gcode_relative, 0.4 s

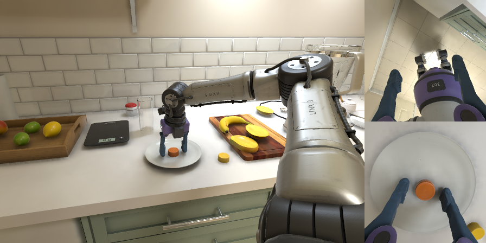R 456 -574 28, 17 -13 -98, -61 -79 0, 64. L 445 -3 259, 0 0 -100, 0 -100 0, 100. Camera 91 -77 393, 51 -77 -39, -83 -55 0

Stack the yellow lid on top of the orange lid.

T1 G91 G1 X-3.1 Y-1.4 Z23.1
